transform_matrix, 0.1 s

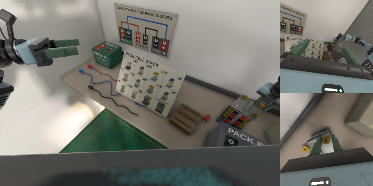R 413 -635 146, 10 -22 -97, -92 -39 -1, 33. L 456 192 454, 32 -95 -7, -92 -33 23, 110. Base. Camera 95 -3 636, 66 -2 -76, -4 -100 0
right matrix: 0.378 -0.920 0.102 0.413 -0.892 -0.392 -0.225 -0.635 0.247 -0.006 -0.969 0.146; gripper: 0.033
left matrix: 0.239 -0.917 0.320 0.456 0.012 -0.327 -0.945 0.192 0.971 0.229 -0.067 0.454; gripper: 0.110
base: 0.000 0.000 0.000

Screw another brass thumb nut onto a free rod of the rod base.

right matrix: 0.378 -0.920 0.100 0.412 -0.895 -0.391 -0.216 -0.635 0.238 -0.008 -0.971 0.148
left matrix: 0.238 -0.917 0.320 0.455 0.012 -0.327 -0.945 0.192 0.971 0.228 -0.067 0.455
